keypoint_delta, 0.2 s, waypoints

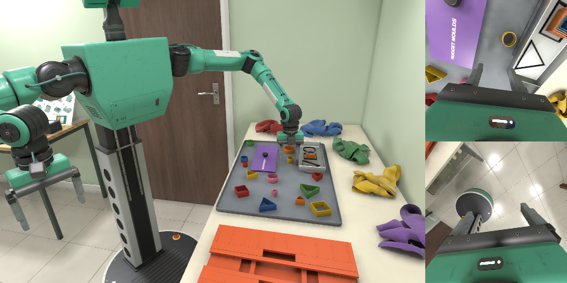R -391 359 499, 0 100 0, -69 0 -73, 110. L 315 570 1099, 1 100 -1, 100 -1 -10, 59. Base. Camera 640, -3 39 92, 100 7 0

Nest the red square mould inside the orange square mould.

R500500500500500500500500500 L457501468498500503497499494 B500500500
